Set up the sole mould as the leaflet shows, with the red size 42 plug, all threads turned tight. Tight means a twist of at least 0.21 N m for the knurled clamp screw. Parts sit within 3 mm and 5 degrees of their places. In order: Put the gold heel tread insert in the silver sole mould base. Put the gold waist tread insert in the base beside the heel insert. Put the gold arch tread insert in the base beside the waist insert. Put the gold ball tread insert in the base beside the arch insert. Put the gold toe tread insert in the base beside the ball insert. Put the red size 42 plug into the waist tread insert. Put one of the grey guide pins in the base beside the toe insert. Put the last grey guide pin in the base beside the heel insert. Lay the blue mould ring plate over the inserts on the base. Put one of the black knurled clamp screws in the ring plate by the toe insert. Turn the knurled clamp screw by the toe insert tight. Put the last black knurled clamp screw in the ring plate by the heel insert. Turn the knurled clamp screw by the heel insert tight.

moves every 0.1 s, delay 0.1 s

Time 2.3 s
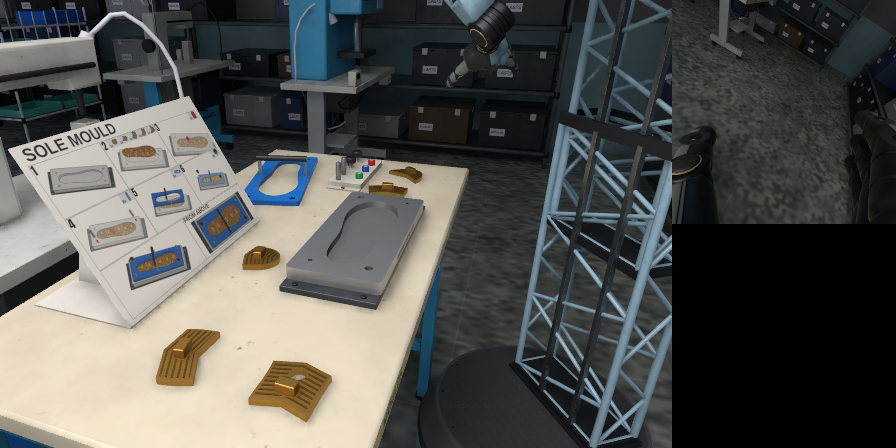C524 R607548628520549585594465498152t500408676i530590678m500590678r470590678e517426568

hold
Ri500503499r500503499
Ri500513494r500513494
Ri500520490r500520490
Ri500527483r500527483
Ri500521485r500521485
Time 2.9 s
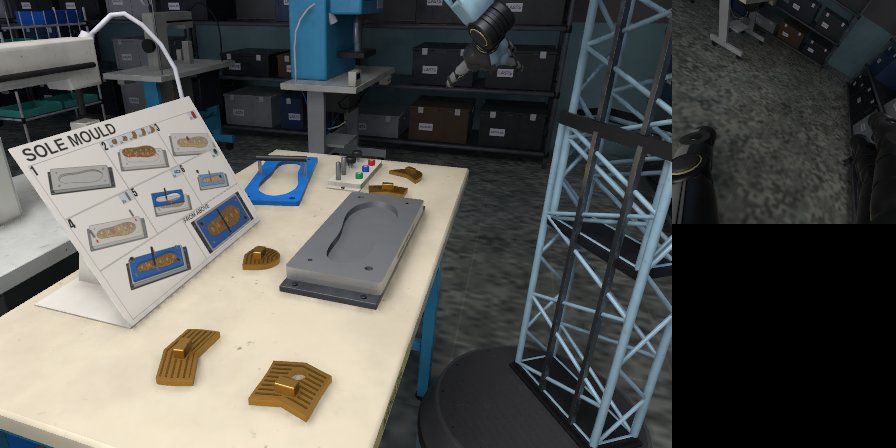C524 R607548628520549585594465498152t500408676i530606671m500590678r470606671e517426568

Ri500513489r500513489
Ri500507494r500507494
hold
hold
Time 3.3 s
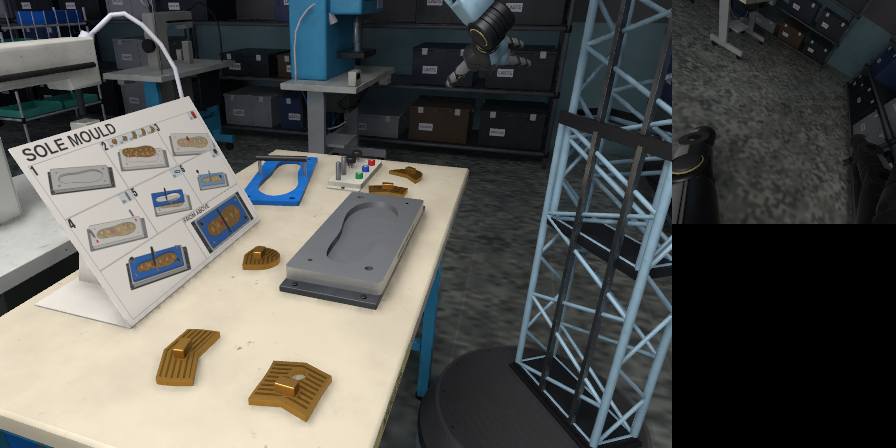C524 R607548628520549585594465498152t500407676i530625657m500590678r470625657e517426568

hold
Re500501501
R500501500
Re500501502
Re500502502
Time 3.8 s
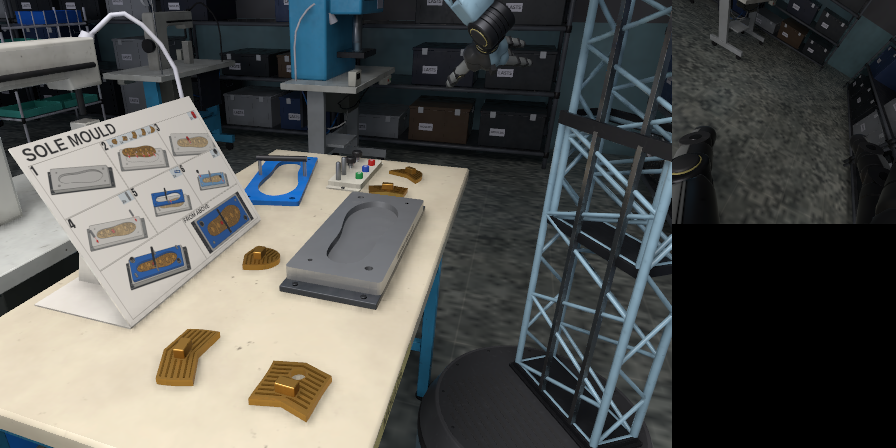C524 R607548628520549585594465498152t500407676i530625657m500590678r470625657e517427569

Re500501502
Re499500502
Re500500502
Re500499502
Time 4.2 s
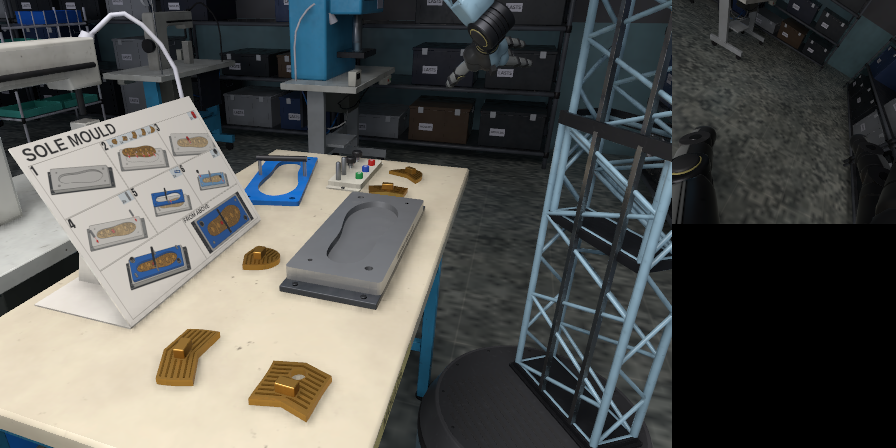C524 R607548628520549585594465498152t500407676i530625657m500590678r470625657e517427569

Re500499502
hold
R500500500e500498502
Re500499500
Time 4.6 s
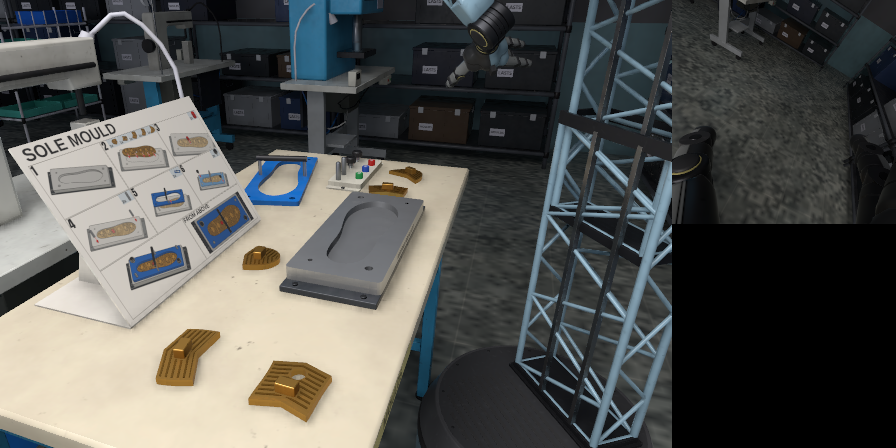C524 R607548628520549585594465498152t500407676i530625657m500590678r470625657e517427570

R500498500e501497501
Re502499501
hold
R500500500
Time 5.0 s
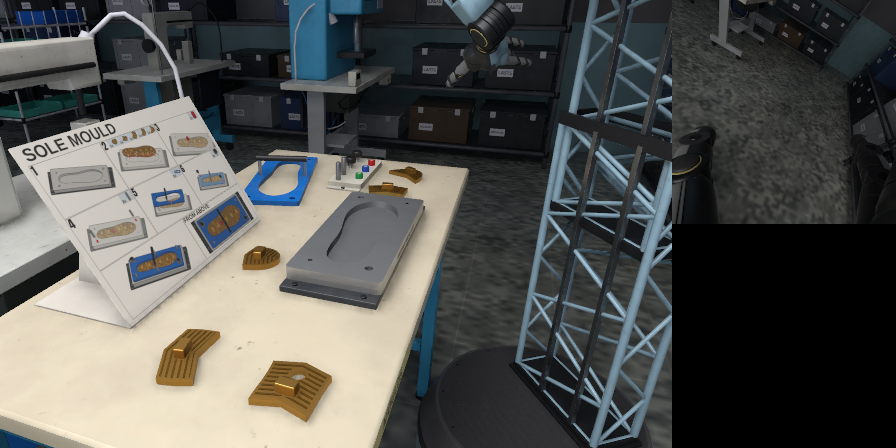C524 R607548628520549585594465498152t500407676i530625657m500590678r470625657e517426570

hold
hold
hold
R499499498
R491500489497499499500t500504500m500497500
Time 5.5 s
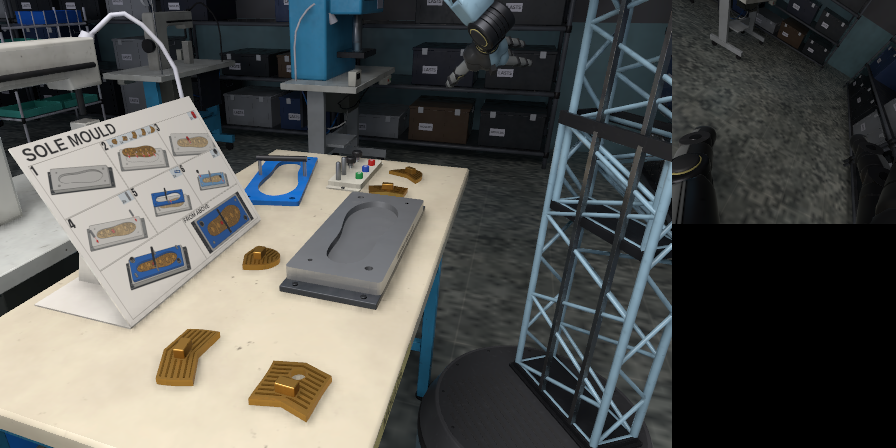C524 R607548628520549585594465498152t500407676i530625657m500590678r470625657e517426570

R481500477493497499500t500507500m500493500
R469501464488494499500t500510500m500490500
R462501454484493500500t500510499m500490499
R458501451481491502500t500509499m500490499e491456482
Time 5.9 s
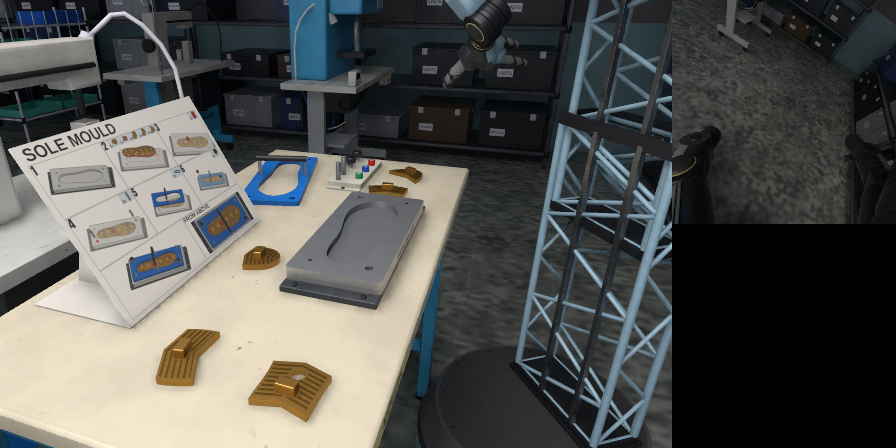C524 R600548620517556581593464505144t500415676i530625657m500583679r470625657e514420566

R457502450480490503500t500508500m500490500e497455488
R457503450480488505500t500506500m500490500e503458496
R457503450481487507500t500506500m500489500e507462502
R458503450482487509500t500507500m500489500e509468506
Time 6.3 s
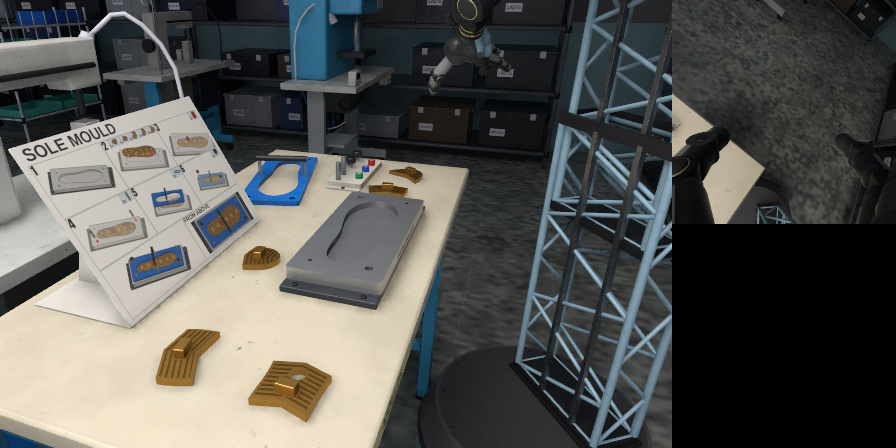C524 R581550597503577564592472529119t500426676i530625657m500568678r470625657e512401559

R458503450483486510500t500508500m500489500e510476508
R458504450484486511500t500508499m500489500e509483509
R458505449485485511500t500508499m500489500e507491507
R457505449487485512500t500509500m500489500e503496505
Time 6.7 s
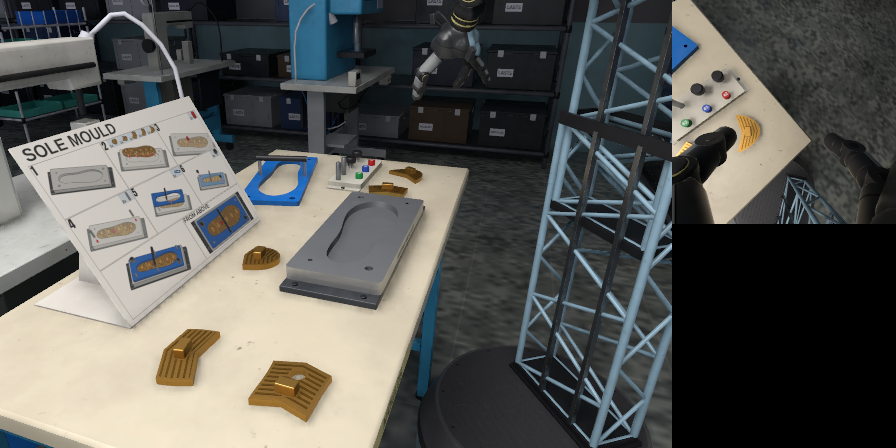C524 R564551576483588545587492549096t500434676i530625657m500554678r470625657e514393560

R457505449489486511500t500509500m500489500
R457505449490487510500t500510500m500489500
R457506449491487508500t500509500m500488500e492502487
R457506449493487506500t500509500m500488500e487502476
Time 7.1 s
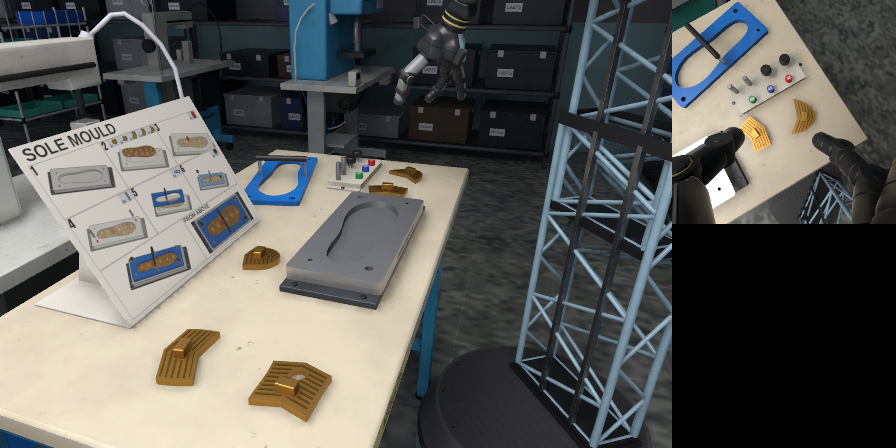C524 R548553558466589529577509563076t500443676i530625657m500542678r470625657e513394558

R456507449495487504500t500510500m500490500e484500468
R455507448496488502500t500511500m500495500e483495461
R456506449497489499500t500512500m500497500e484490453
R456506449499490497500t500512500e484484446
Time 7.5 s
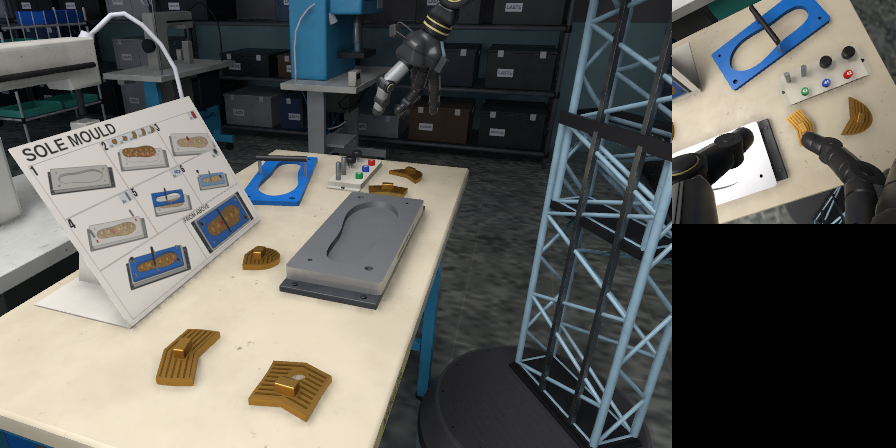C524 R529556535457589515564518575051t500455676i530625657m500530678r470625657e505392541

R456506449500490494500t500512500e487481439
R455507448501490492500t500506499i500497502m500488497r500497502e489477432
R456507448502491490500t500501500i500500501m500499500r500500501
R456507449502491489500t500502500m500502501
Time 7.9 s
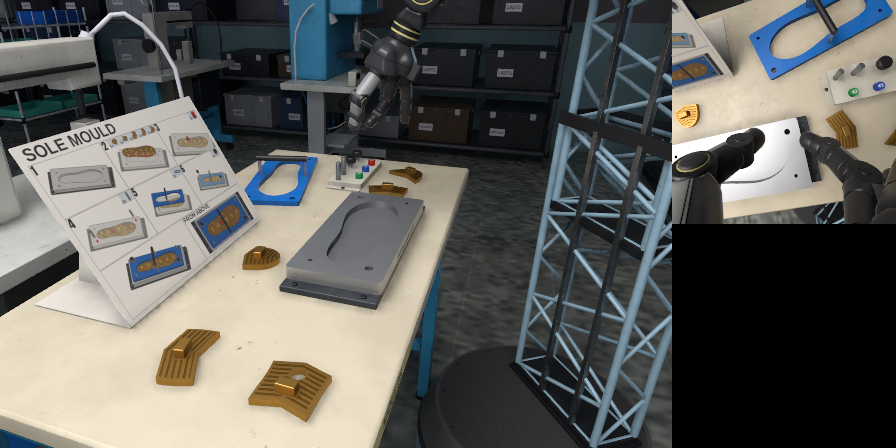C524 R514559517462592510555513582037t500466676i530624657m500527677r470624657e501386522

R458507452502492489500e500482436
R460507456502492489500e503488437
R462508457502492488500e505494433
R461508455501492488500t500501500m500501500e507499430
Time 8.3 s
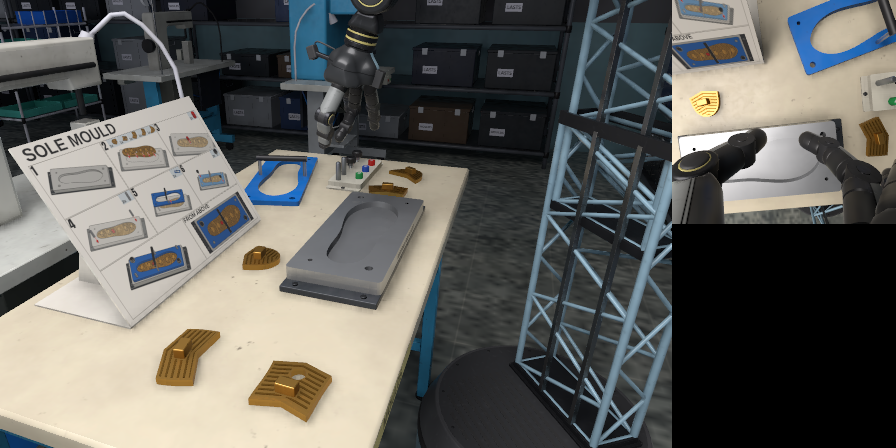C524 R497562498475596510547503588037t500468676i530624657m500528678r470624657e501380495

R458509452500491488500
R456511450499490489500
R455513450498490489500
R456516451497490491500
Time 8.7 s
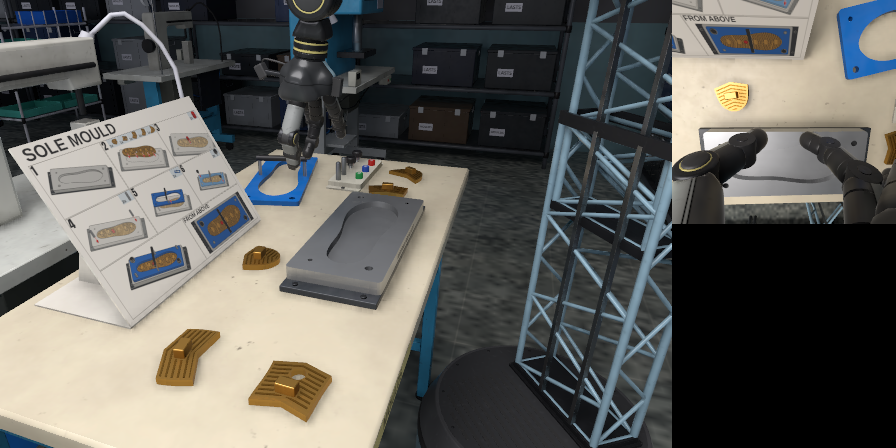C524 R479567476491599507534496594037t500469676i530624657m500529678r470624657e504385463

R458520453496491493500
R465523460496492496500
R475524472496494498500
R486520484497496500500
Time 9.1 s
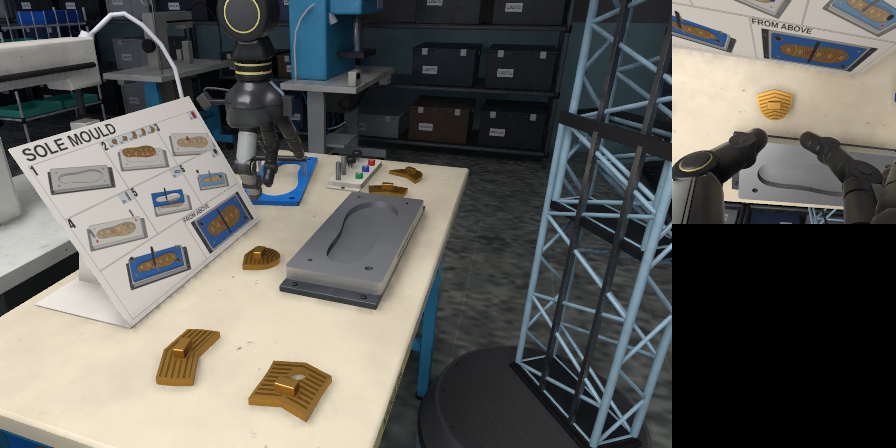C524 R464575458500600502522498598037t500469676i530624657m500529678r470624657e504398454

R495511494
hold
hold
hold
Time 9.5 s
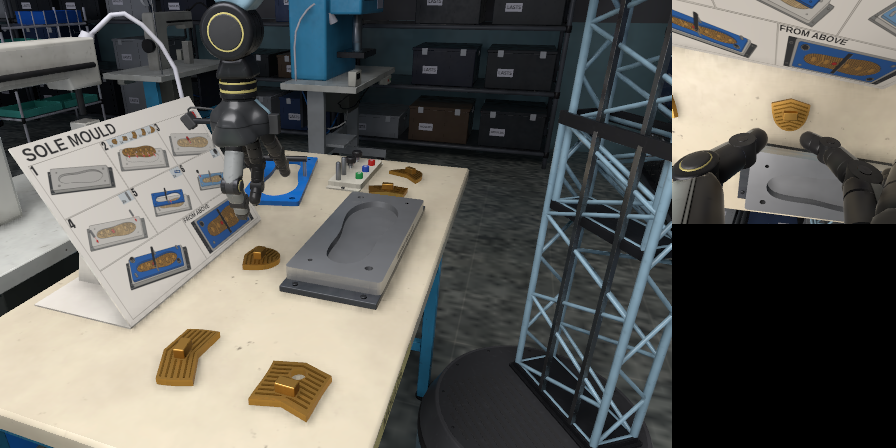C524 R461579455500600501519499598037t500469676i530624657m500529678r470624657e503401455

R500500501
hold
R501506501
R502518503
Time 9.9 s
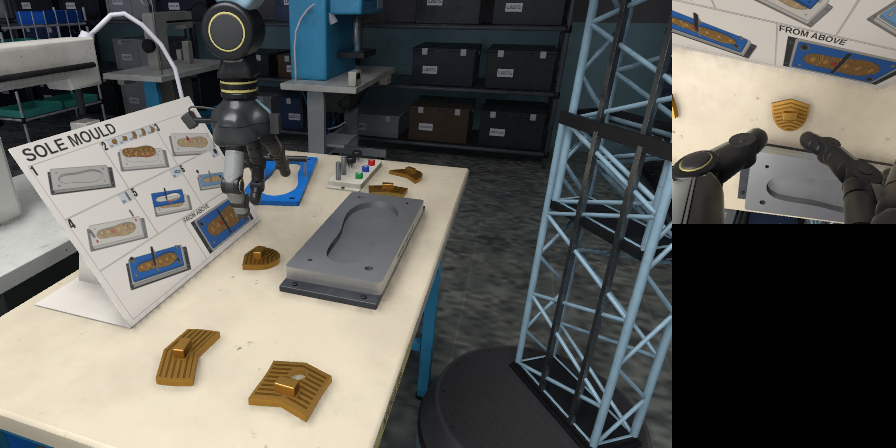C524 R461579455500600500519500598037t500469676i530624657m500529678r470624657e503402456

R504532505
R504541507
R505542507
R504537505
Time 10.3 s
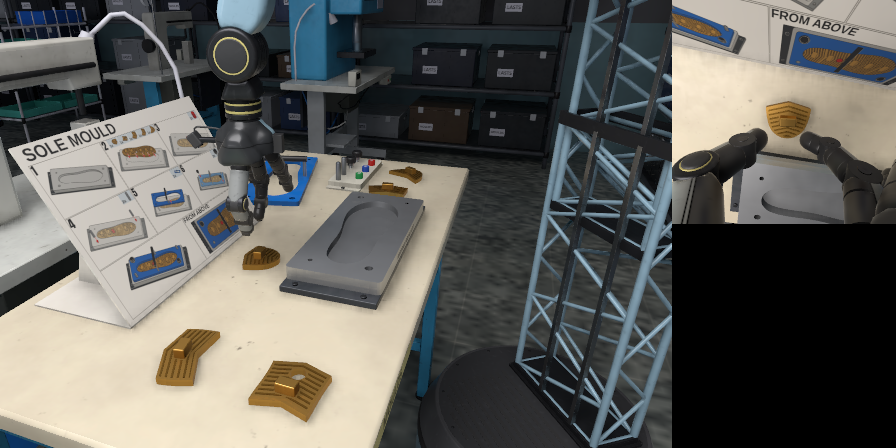C524 R463592457500600501519499598037t500469676i530624657m500529678r470624657e501415457

R503528502
R501519501
R500510500
R500504500
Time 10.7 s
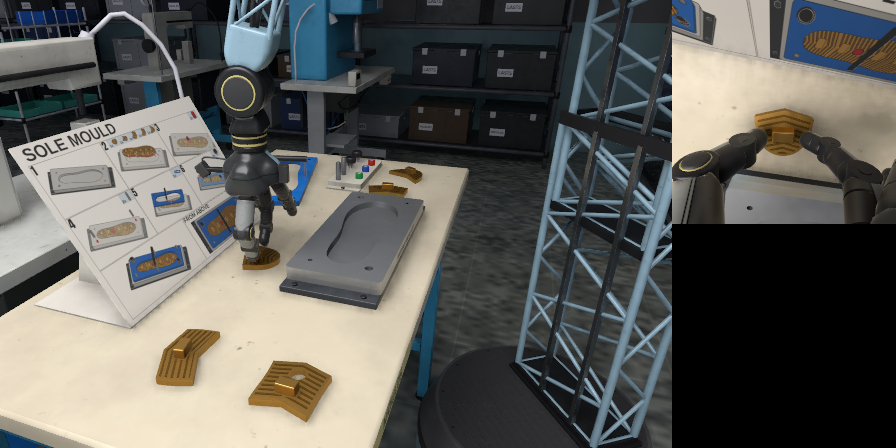C524 R464602458500600500519500598037t500469676i530624657m500529678r470624657e501424458

hold
hold
hold
Rt500503500m500496500
Rt500506500m500493500
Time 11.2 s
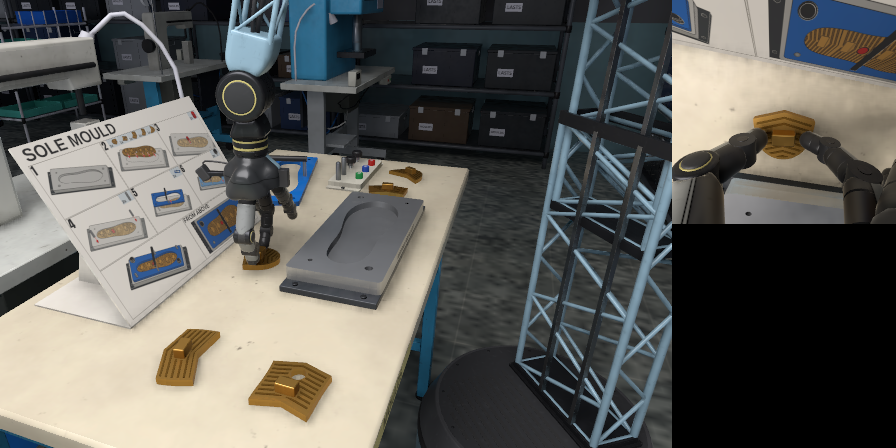C524 R464603458500600500519500598036t500469676i530624657m500528678r470624657e501424458

Rt500509500m500490500
Rt500510500m500494500
Rt500501500m500499500
R500500501t500509496i500497503m500483493r500497503
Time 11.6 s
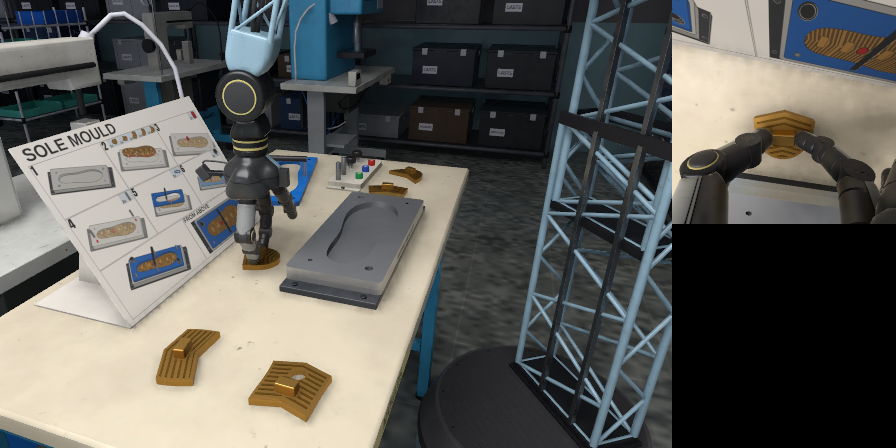C524 R464603458500600500519500598025t500475676i530624657m500523679r470624657e501424458

Rt500519491i500493506m500467484r500493506
Rt500528487i500493506m500457476r500493506
R500499500t500529487i500492506m500457476r500492506
R500497500t500529486i500492506m500456475r500492506
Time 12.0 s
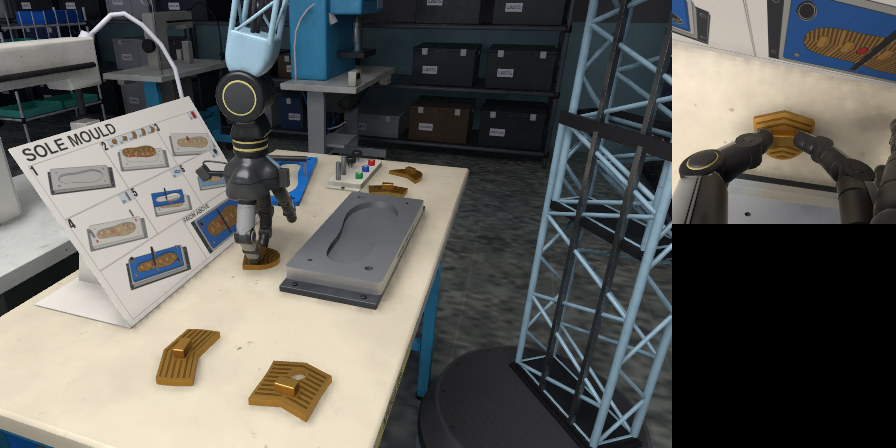C524 R464603458500600500519500598021t500476675i530617663m500520678r470617663e501424458

R500492500i500492506r500492506
R501484500499501500500i500492505r500492505
R506475498499508499500i500492505r500492505
R517465496500521499500i500492505r500492505
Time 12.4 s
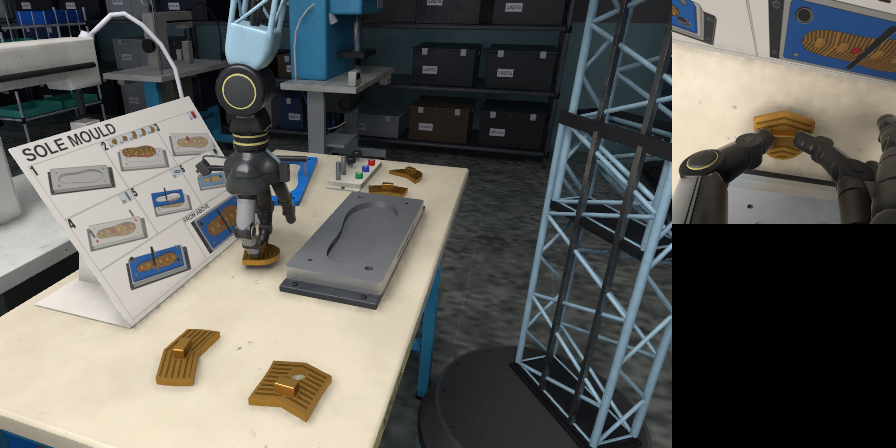C524 R464599458500600500521500598021t500476675i530608670m500521678r470608670e501421459

R529464494500534498500i500492505r500492505
R537470492501543497500e507466487
R541481492501548497500e508476485
R540488491501549497500
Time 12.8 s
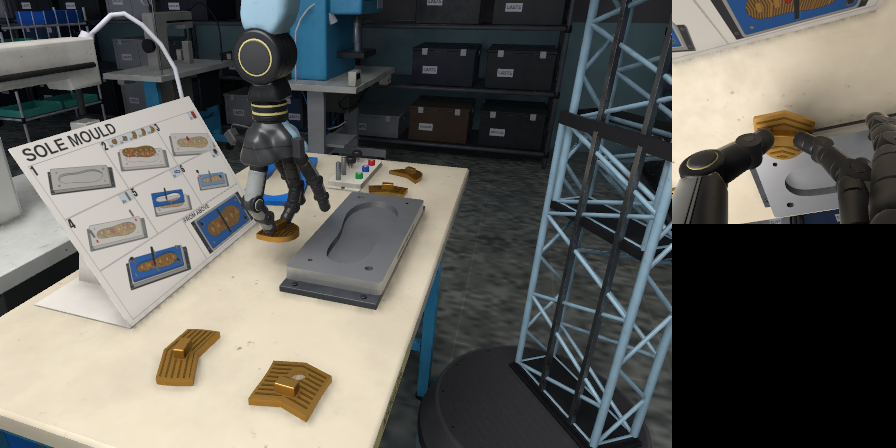C524 R478586455502600499571499571021t500476675i530599675m500521678r470599675e503405454

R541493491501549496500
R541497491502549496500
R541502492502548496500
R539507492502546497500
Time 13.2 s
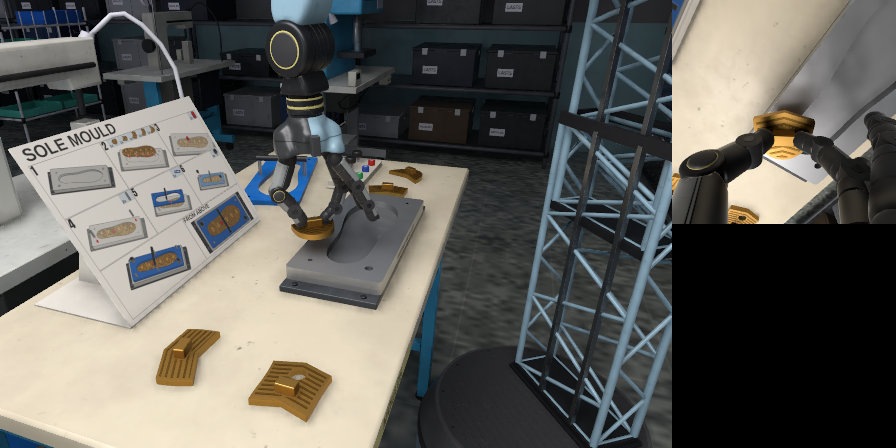C524 R494585452505600498599495510021t500476675i530599675m500521678r470599675e505401450

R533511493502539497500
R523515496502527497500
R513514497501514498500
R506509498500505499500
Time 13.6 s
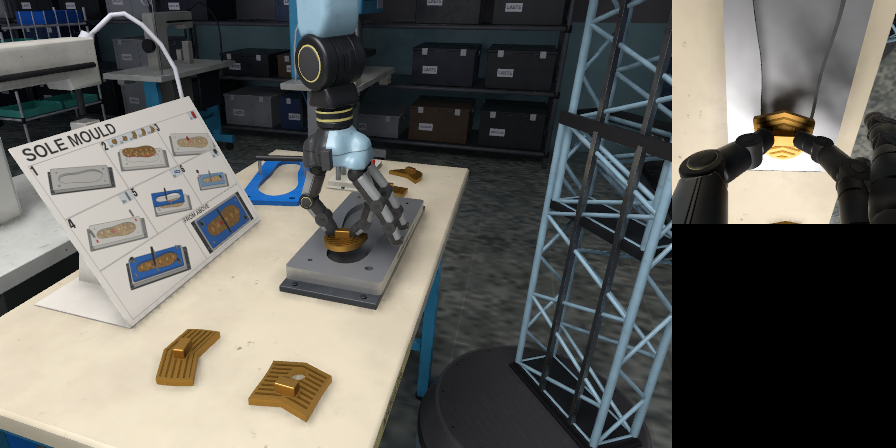C524 R504591450508600498595492469000t500486671i530599675m500503670r470599675e504406452

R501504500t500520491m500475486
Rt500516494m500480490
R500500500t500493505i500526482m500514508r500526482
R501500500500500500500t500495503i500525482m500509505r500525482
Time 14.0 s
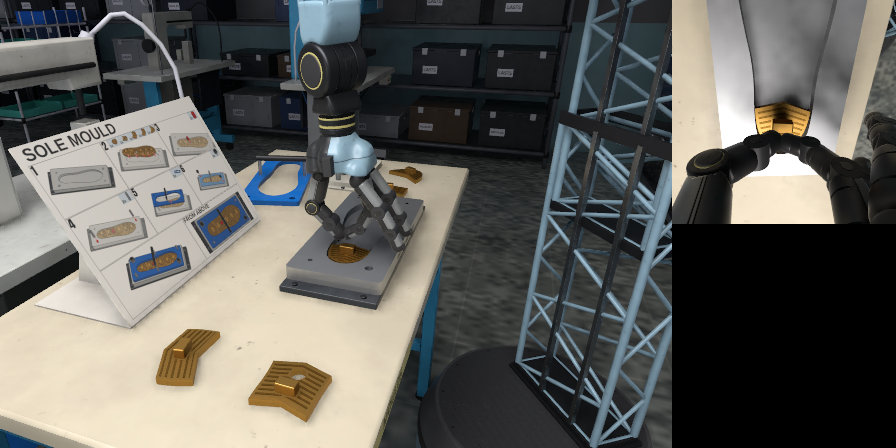C524 R504592450508600498594492468000t500485673i530605672m500505673r470605672e504407453

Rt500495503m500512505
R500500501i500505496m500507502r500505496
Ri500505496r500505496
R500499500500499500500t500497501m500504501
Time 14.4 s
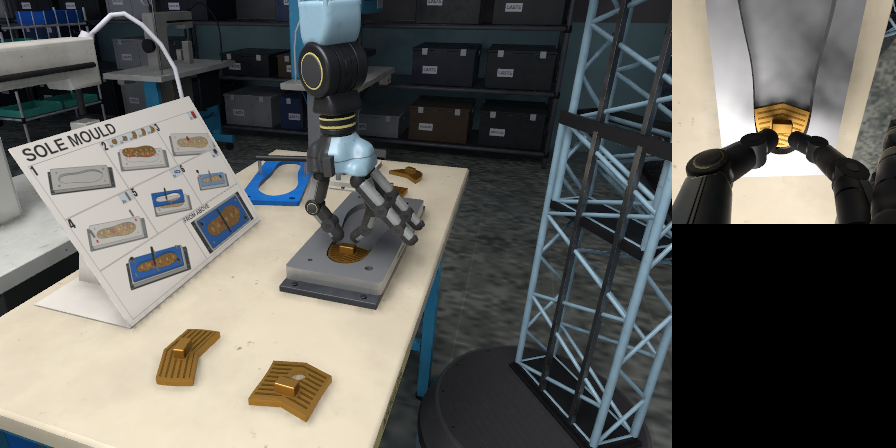C524 R505592450508600498594492467011t500481676i530620661m500516677r470620661e503407453

R501494501500493501500t500494500i500504496m500506500r500504496
R501491501499487503500
R501492501499480506500m500504500e484496553
R501496503499475508500
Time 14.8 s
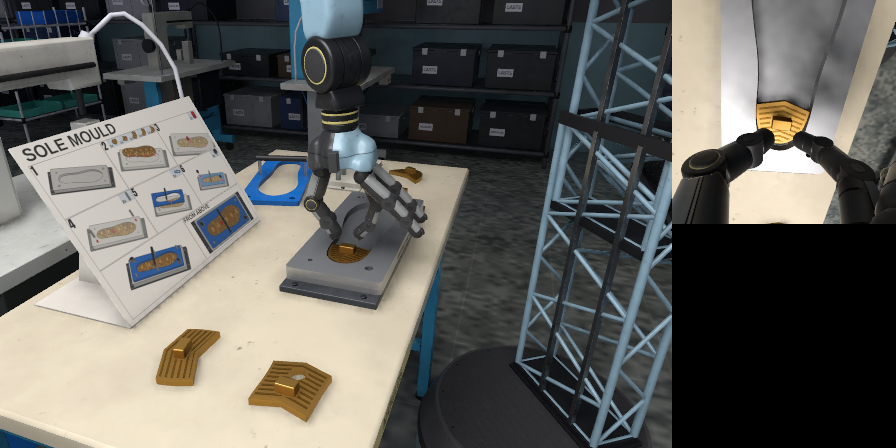C524 R505589450505600498598495483023t500476676i530624657m500522678r470624657e500405464

R501499501499471509500
R501500500500466508500
R501501500501459507500
R501502501501454504500
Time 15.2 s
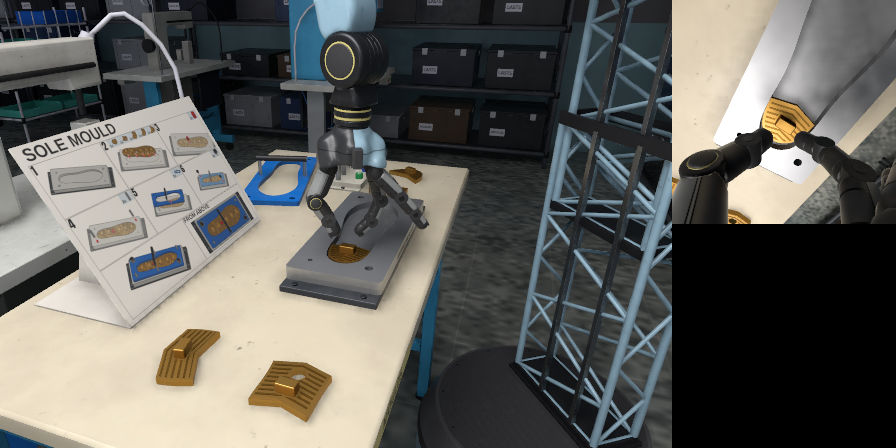C524 R505589450494600498595506530024t500475676i530625657m500522678r470625657e497407474

R500503501502453500500
R500503501503454497500
R499503500504456496500
R500505501503464496500
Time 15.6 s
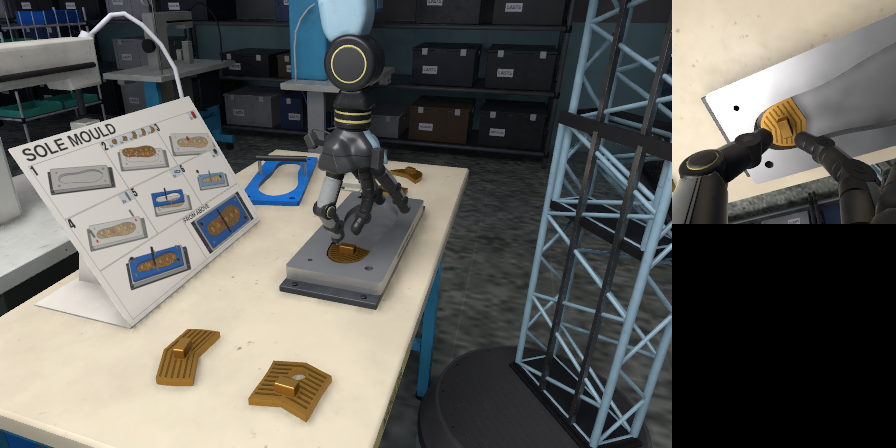C524 R505591451498600499557503582024t500475676i530625657m500522678r470625657e501406461

R500505501502474497500
R500504502501486499500
hold
hold
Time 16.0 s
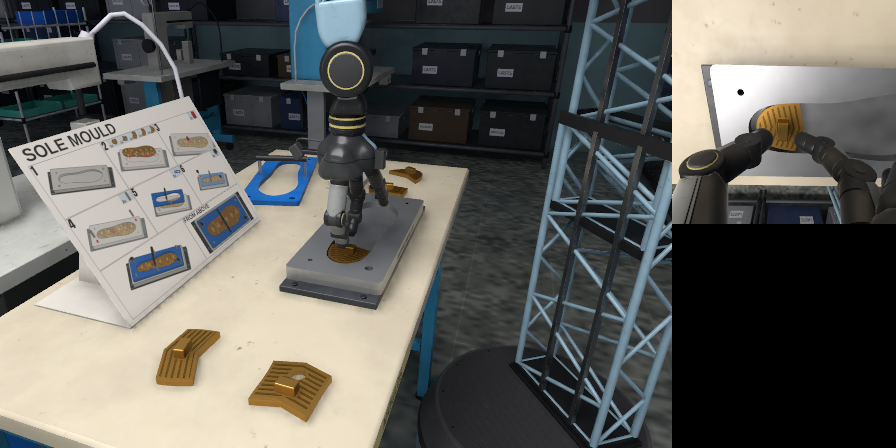C524 R505592451500600500535500594024t500475676i530625657m500522678r470625657e502407456

hold
hold
R501507499
R501513498
R501515498
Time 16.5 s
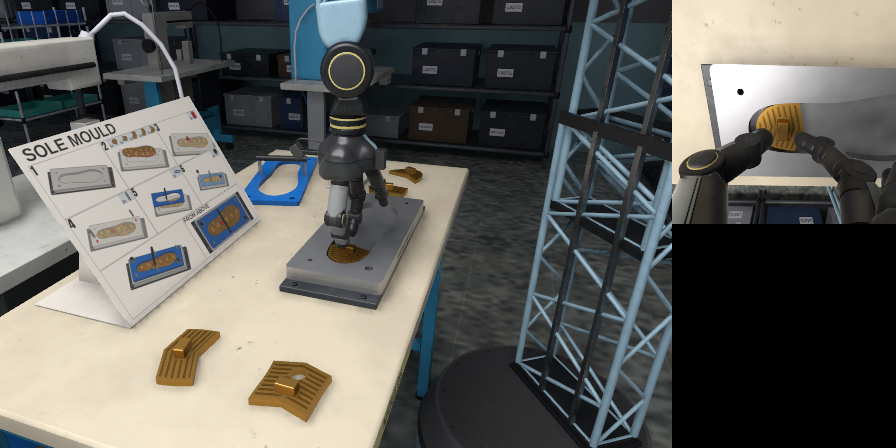C524 R505594451500600500536500593024t500475676i530625657m500522678r470625657e502410455

R499511499
R500506500
hold
hold
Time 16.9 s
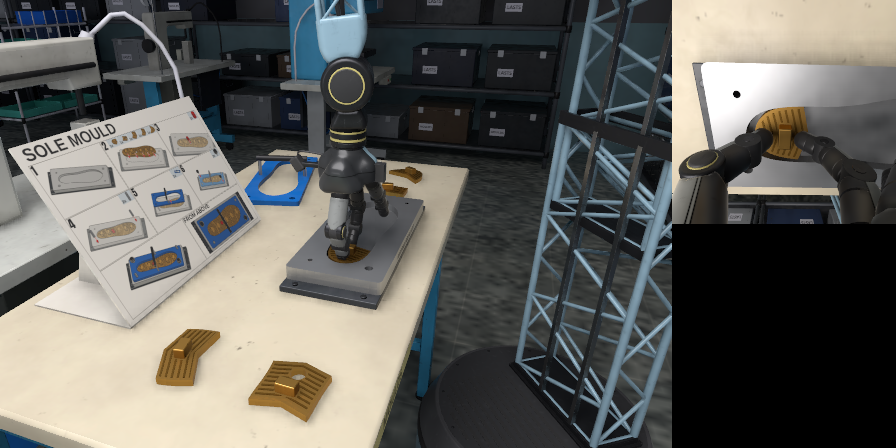C524 R505598451500600500536500593024t500475676i530625657m500522678r470625657e502412455

hold
Rt500501500m500499500
Rt500504500m500496500
hold
Rt500504500m500496500
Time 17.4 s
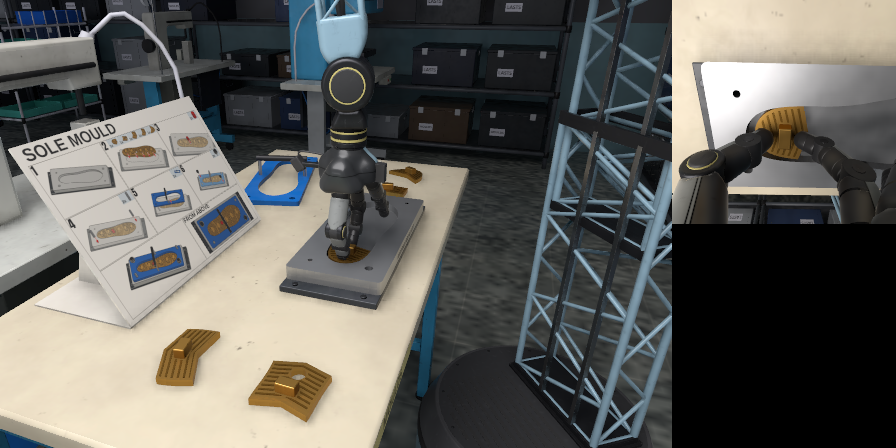C524 R505598451500600500536500593020t500477676i530625657m500520678r470625657e502413456

Rt500504500m500496500
Rt500504500m500495500
Rt500504500m500501500
Rt500504500m500501500
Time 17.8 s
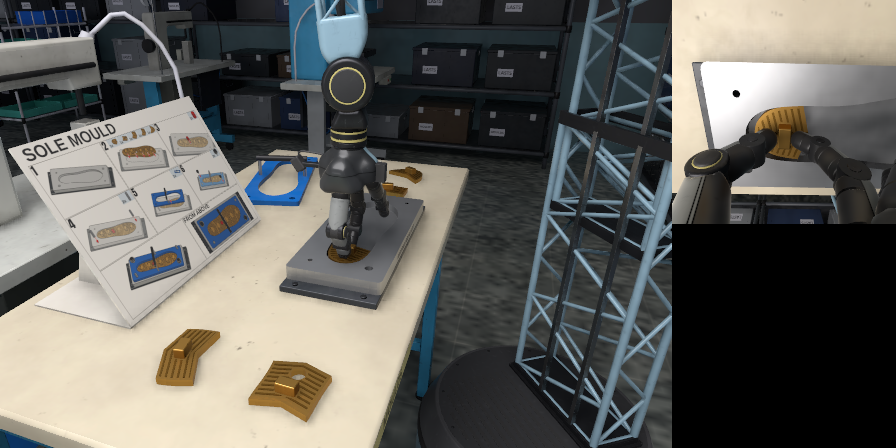C524 R505598451500600500536500593014t500480676i530625657m500518678r470625657e502412456

Rt500510496i500497503m500483493r500497503
Rt500520491i500493506m500465483r500493506
Rt500528485i500493506m500454472r500493506
Ri500492506m500456473r500492506
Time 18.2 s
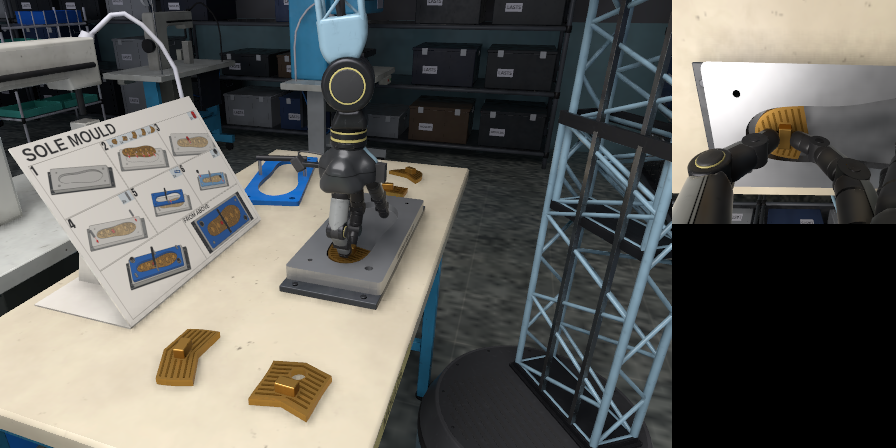C524 R505598451500600500536500593010t500483675i530622659m500516678r470622659e502413455

Rt500528485i500492506r500492506
Ri500492506r500492506
Ri500492505r500492505
Ri500492505r500492505
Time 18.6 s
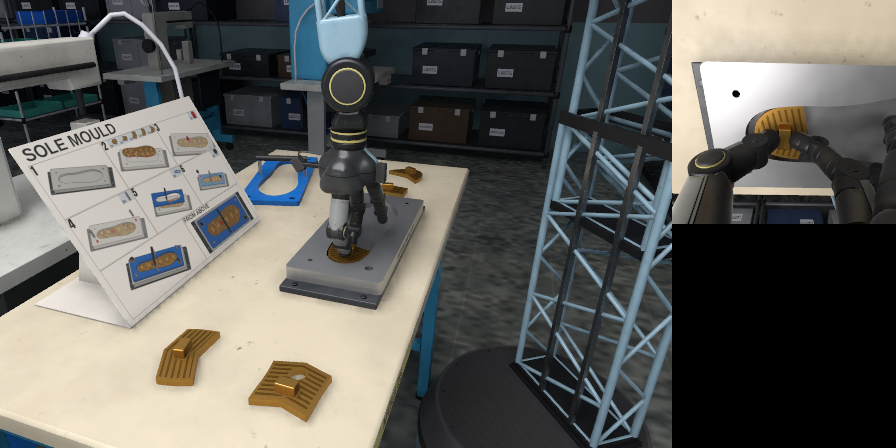C524 R505598451500600500536500593009t500483675i530611668m500516677r470611668e502413455

Ri500492505r500492505
Ri500492505r500492505
Ri500493504r500493504
hold
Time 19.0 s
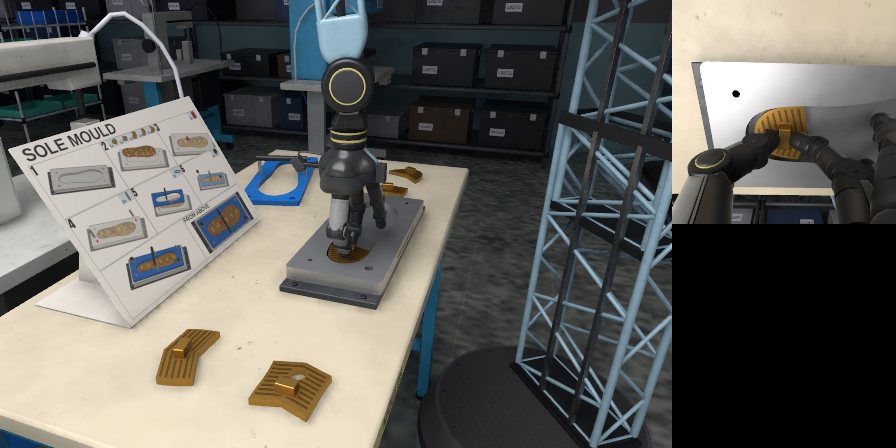C524 R505598451500600500536500593009t500483675i530603673m500516677r470603673e502413455

R499499497500499500500
R498499492500497500500
R498499490500497500500
R499499494
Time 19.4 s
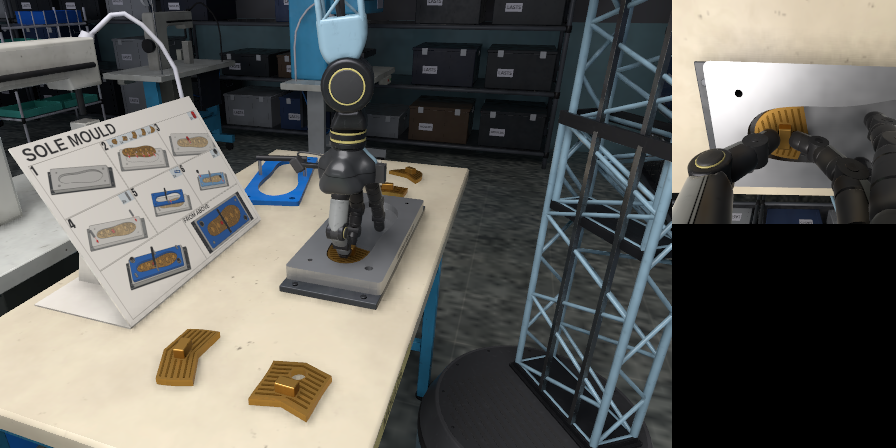C524 R505598449500600500534500594009t500483675i530598675m500516677r470598675e503413454

hold
hold
Rt500514494i500499500m500476489r500499500
R500500500t500501500i500499500m500499500r500499500
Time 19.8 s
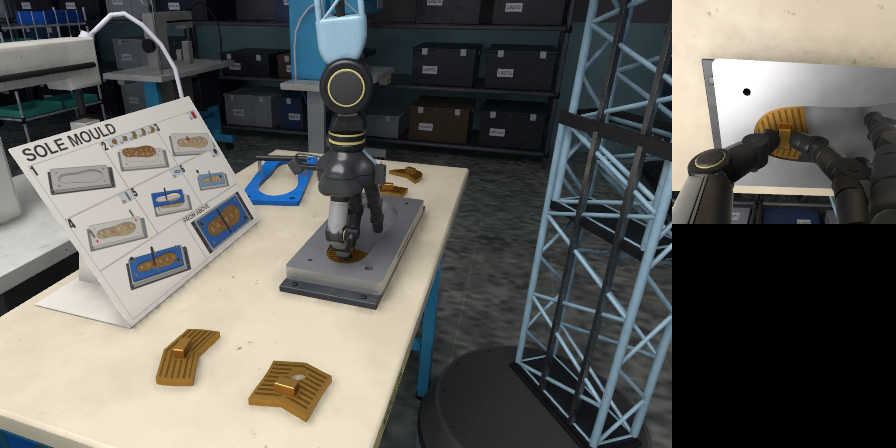C524 R504598448500600500533500594009t500483675i530598675m500516677r470598675e503413452

Rt500499500i500501500m500501500r500501500
Ri500501500r500501500
R500501500t500499499
Rm500500499
Rt500495500i500501499m500504500r500501499
Rt500494501i500513492m500505500r500513492
